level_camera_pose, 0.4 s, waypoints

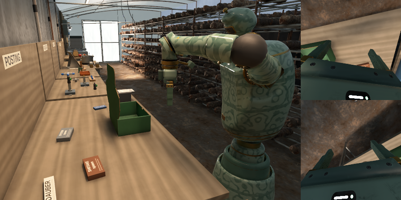R 146 246 1332, 0 100 1, -7 1 -100, 110. L 78 235 771, 1 100 0, -7 0 -100, 110. Base. Camera 457, 0 30 95, 100 0 0
R537562583500600501493501400110 L519559443501600500493500400110 B500500500

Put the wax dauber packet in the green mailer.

R536562583501600501493501400110 B521612401
